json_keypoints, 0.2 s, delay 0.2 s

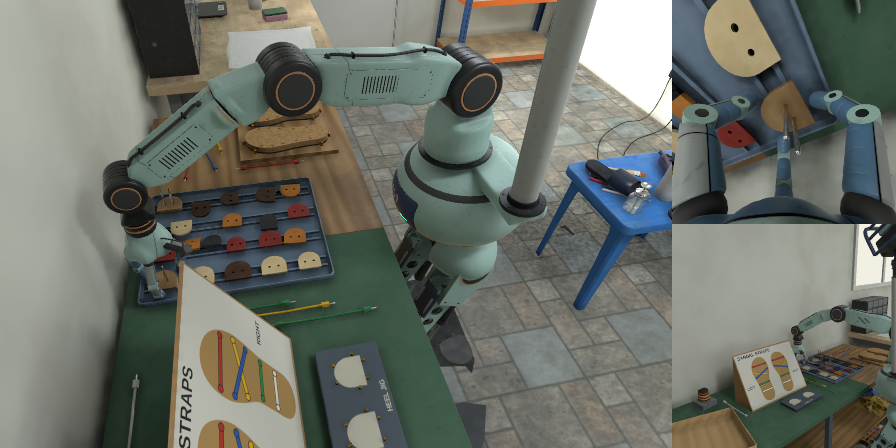R 667 84 25, 0 0 -100, 89 45 0, 66, tips 0 -41 146, 36 20 147, -36 20 147. Base. Camera 460 800 797, -18 -70 -69, -97 24 0
{"arm": {"points": [667.5, 83.7, 145.0, 629.2, 64.6, 25.0, 705.6, 103.7, 25.1], "thumb": [0.0, -40.8, 146.4], "index": [35.6, 20.3, 146.7], "middle": [-35.6, 20.3, 146.7]}, "base": [0.0, 0.0, 0.000]}

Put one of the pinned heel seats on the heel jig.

{"arm": {"points": [667.5, 83.8, 144.6, 634.2, 67.1, 24.6, 700.8, 101.2, 24.7], "thumb": [0.0, -35.8, 146.4], "index": [30.6, 18.3, 146.7], "middle": [-30.6, 18.3, 146.7]}, "base": [-0.1, 0.0, 0.000]}
